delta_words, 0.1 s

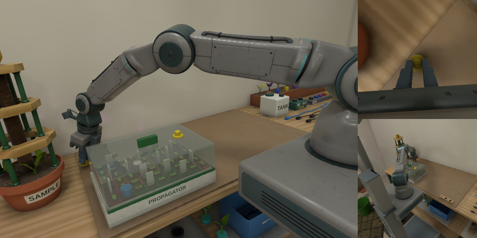R -367 383 715, -33 94 10, 26 -2 97, 17. Camera 1206, -2 34 94, 100 7 0

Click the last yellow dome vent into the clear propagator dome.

R right 6 up 45 near 6 tipaway 0 close 5
